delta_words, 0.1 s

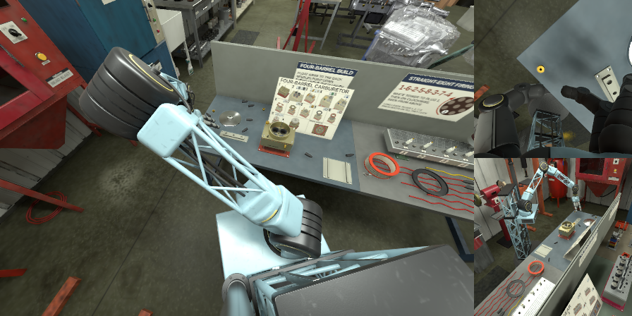R -231 706 633, 6 100 3, 84 -6 53, 27, tips 0 -26 158, 30 125 157, 0 24 160, -30 124 157. Base. Camera 1614, 0 83 55, 100 0 0

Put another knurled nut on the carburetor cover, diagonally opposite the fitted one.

R left 29 down 16 near 6 ccw 1 close 1t500500499m500500500r500500500 B500500500
